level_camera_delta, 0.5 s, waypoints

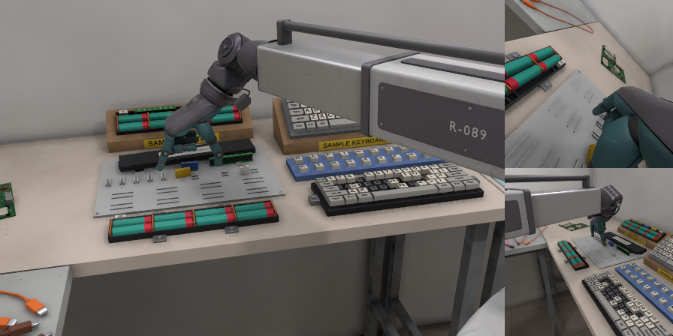R -140 453 941, -3 100 6, -98 -1 -21, 64, tips 15 -10 122, 15 103 119, 6 36 87, -9 32 78, -19 32 70. Base. Camera 494, -2 44 90, 100 4 0

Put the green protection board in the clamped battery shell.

R577508596494498497501t500500500i500501500m500500500r500500500l500500500 B500500500
